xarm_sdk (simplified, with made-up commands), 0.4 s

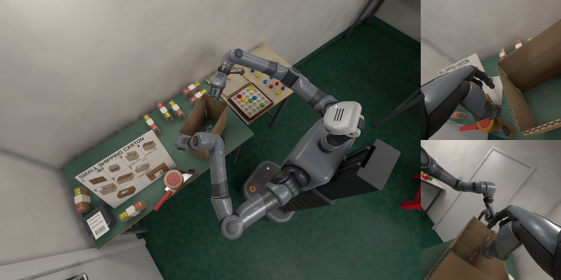R 598 72 1103, -14 57 -81, -18 79 59, 28, tips 17 16 124, 26 77 125, 6 44 75, -13 40 67. L 554 350 1039, 1 0 -100, -95 -32 -1, 28, tips 17 -15 123, 26 -77 125, 6 -44 75, -13 -40 67. Base. Camera 208 538 1968, 27 -29 -92, -76 -65 -2
right.set_servo_cartesian([598.2, 72.0, 1103.4, 144.2, -0.4, -166.8])
right.set_gripper_position(247)
right.move_thumb(17.1, 15.8, 123.8)
right.move_index(26.3, 76.7, 124.8)
right.move_middle(5.6, 43.7, 75.1)
right.move_ring(-13.1, 40.1, 66.9)
left.set_servo_cartesian([554.1, 350.3, 1038.5, -179.4, 0.0, -71.2])
left.set_gripper_position(252)
left.move_thumb(16.8, -15.5, 123.4)
left.move_index(26.3, -77.0, 124.9)
left.move_middle(5.6, -43.9, 75.3)
left.move_ring(-13.1, -40.4, 67.2)
base.move(0.0, 0.0, 0.0)

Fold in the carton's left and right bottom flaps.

right.set_servo_cartesian([598.2, 71.6, 1103.4, 144.2, -0.4, -166.8])
right.set_gripper_position(850)
right.move_thumb(17.2, -36.1, 107.6)
right.move_index(31.7, 127.9, 108.0)
right.move_middle(5.6, 127.8, 109.2)
right.move_ring(-18.9, 115.1, 111.8)
left.set_servo_cartesian([554.0, 349.9, 1038.7, -179.4, 0.1, -71.2])
left.set_gripper_position(250)
left.move_thumb(16.7, -15.5, 123.4)
left.move_index(26.2, -77.2, 124.9)
left.move_middle(5.6, -44.0, 75.4)
left.move_ring(-13.1, -40.5, 67.2)
